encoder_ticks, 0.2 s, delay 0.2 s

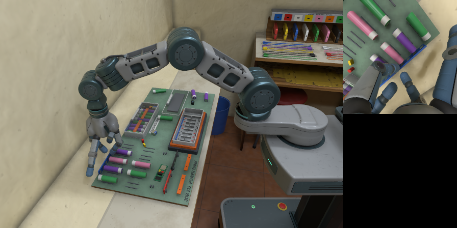R joints 5 -9 49 68 0 63 17, 716 19 47, 0 0 -100, 97 -23 0, 9, tips 0 -14 158, 126 0 136, 0 14 157, -20 0 125. Torso joints 563. Base. Camera 458 687 686, 4 -81 -59, -100 -2 -3
2103,1951,2604,2826,2046,2763,2242,9,0,-14,158,126,0,136,0,14,157,-20,0,125,563,0,0,2048

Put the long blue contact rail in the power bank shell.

2103,1950,2618,2836,2046,2738,2243,9,0,-14,158,126,0,136,0,14,157,-20,0,125,563,0,0,2048
